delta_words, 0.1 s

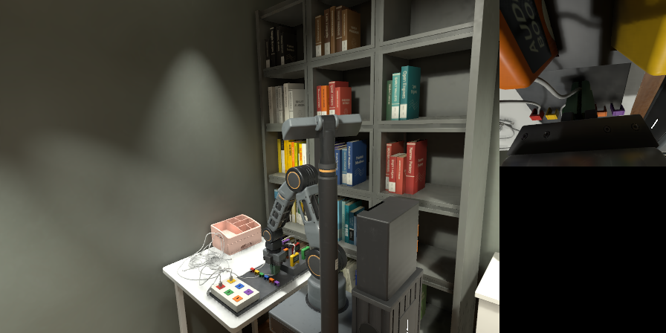R 74 721 1210, 2 100 2, 72 0 -70, 3. Base. Camera 762, -1 18 98, 100 6 0

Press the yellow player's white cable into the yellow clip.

R right 0 close 1 B500500500
